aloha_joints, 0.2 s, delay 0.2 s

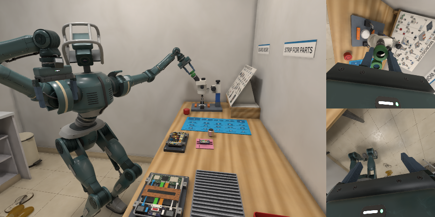R joints -2 126 28 106 -48 100 -150, 336 -343 332, 0 0 -100, 0 -100 0, 110. L joints 139 91 -90 57 -110 94 -108, 328 775 313, 55 25 -80, 73 32 60, 38. Torso joints 263. Base. Camera 1025 -685 484, -54 79 -29, 83 55 -5
[2.428, 1.588, -1.564, 0.992, -1.921, 1.639, -1.878, 0.35, -0.035, 2.196, 0.485, 1.852, -0.839, 1.743, -2.625, 1.00, 0.263, 0.000, 0.000, 0.000]

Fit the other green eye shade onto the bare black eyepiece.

[2.409, 1.588, -1.576, 0.984, -1.904, 1.612, -1.878, 0.26, -0.035, 2.196, 0.485, 1.852, -0.839, 1.743, -2.625, 1.00, 0.263, 0.000, 0.000, 0.000]
